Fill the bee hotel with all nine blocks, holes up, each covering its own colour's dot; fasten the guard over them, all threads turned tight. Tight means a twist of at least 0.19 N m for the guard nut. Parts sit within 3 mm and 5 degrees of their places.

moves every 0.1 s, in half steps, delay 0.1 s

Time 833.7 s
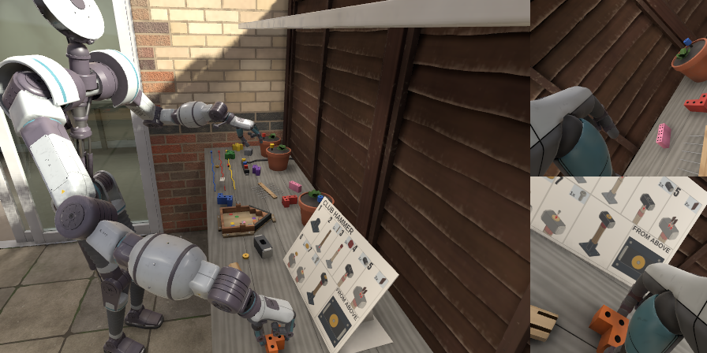C525 R510694400502600500598498521028t521524653i522590655m508555582e381619430 L486641659541590514411536529042t521485653i522400655m509445593e338620705

R498434502
R494418520500502498500m500501498
R486416542502506498500
R475430566502510498500
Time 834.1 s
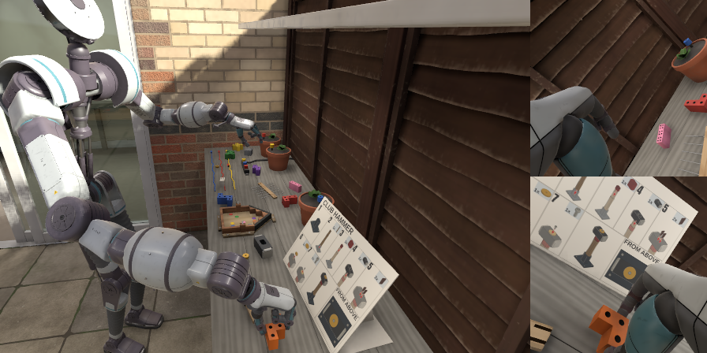C525 R510680402503600499598497520028t521524653i522590655m508555579e374620425 L486641659542590514412536529042t521485653i522400655m509445593e338620705

R472442583502512498500
R468460594502512498500
R469470598502514498500
R465484601502514498500
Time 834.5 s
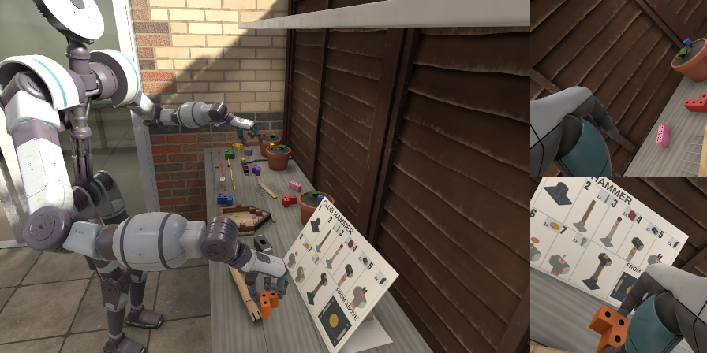C525 R504669419505600499599495511028t521524653i522590655m508556579e362626422 L486641659542590514412536529042t521485653i522400655m509445593e338620705

R466490603504514497500
R466496603504512497500
R468498602502512498500
R468500602502512498500
